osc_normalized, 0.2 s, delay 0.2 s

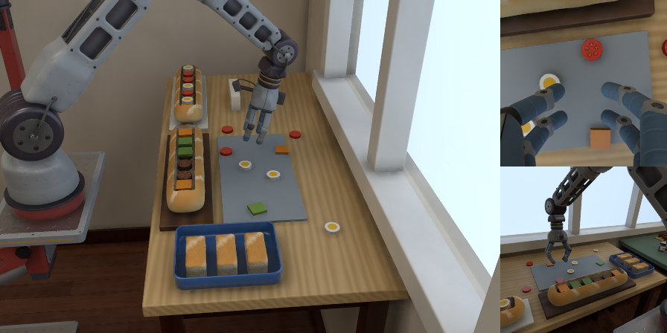R 776 233 83, -25 3 -97, 10 99 0, 41, tips 18 -28 146, 18 28 147, -18 29 147, -18 -28 147. Base. Camera 651 -1032 779, 8 84 -54, 100 -9 0

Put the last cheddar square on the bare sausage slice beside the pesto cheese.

[0.138, 0.038, -0.076, -0.005, -0.009, -0.021, 0.35, 0.000, 0.000, 0.000, 0.000, 0.000, 0.000, 0.000, 0.000, 0.000, 0.000, 0.000, 0.000, 0.000, 0.000, 0.000]
